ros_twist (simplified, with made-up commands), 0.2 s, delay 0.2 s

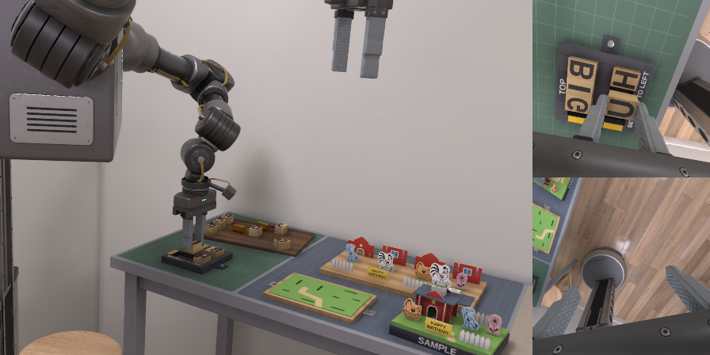R 449 -317 519, 0 0 -100, 0 -100 0, 110. L 302 274 61, 0 0 -100, -66 -75 0, 35. Base. Camera 174 -1099 548, 20 95 -23, 98 -19 7

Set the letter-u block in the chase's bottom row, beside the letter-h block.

right_twist: {linear: {x: 0.000, y: 0.000, z: 0.000}, angular: {x: 0.00, y: 0.00, z: 0.00}}
right_gripper: {position: 0.110}
left_twist: {linear: {x: 0.003, y: -0.002, z: -0.003}, angular: {x: 0.00, y: 0.00, z: 0.00}}
left_gripper: {position: 0.025}
cmd_vel: {linear: {x: 0.000, y: 0.000}, angular: {z: 0.00}}
